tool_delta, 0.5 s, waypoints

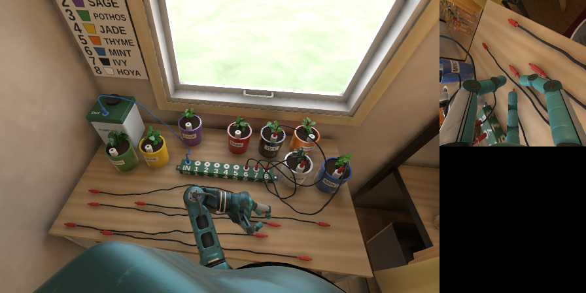R 139 702 255, 70 71 -4, -71 70 4, 28, tips 0 -22 152, 19 11 152, -19 11 152. Base. Head 41 52. Camera 764, 0 78 62, 100 0 0

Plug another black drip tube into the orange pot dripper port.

R500510516499501502501t500500500i500500500m501500500 B500500500
